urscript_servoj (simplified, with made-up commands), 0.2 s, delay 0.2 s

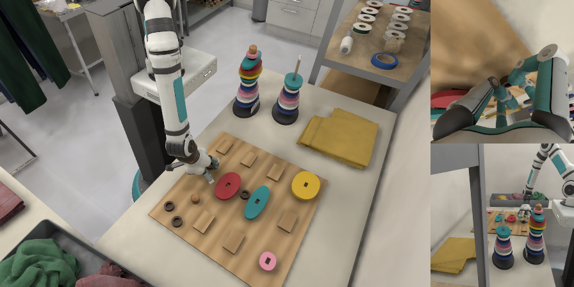R joints 43 34 127 32 37 -154, 363 -174 24, 5 39 -92, 13 91 39, 49, tips 0 28 100, 26 -8 108, 22 24 147, -25 28 148, -26 -8 108. Torso joints 690. Base. Camera 719 -626 842, -37 54 -76, 83 56 0
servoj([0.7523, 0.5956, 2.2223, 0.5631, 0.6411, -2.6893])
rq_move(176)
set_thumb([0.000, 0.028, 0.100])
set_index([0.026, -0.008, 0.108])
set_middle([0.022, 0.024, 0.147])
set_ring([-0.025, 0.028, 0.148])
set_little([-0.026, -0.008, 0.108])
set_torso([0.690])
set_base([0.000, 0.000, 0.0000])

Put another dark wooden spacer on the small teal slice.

servoj([0.7030, 0.4026, 2.2807, 0.5252, 0.7352, -2.5310])
rq_move(202)
set_index([0.025, -0.008, 0.109])
set_middle([0.016, 0.020, 0.145])
set_ring([-0.019, 0.026, 0.147])
set_little([-0.025, -0.008, 0.109])
set_base([0.000, 0.000, 0.0002])
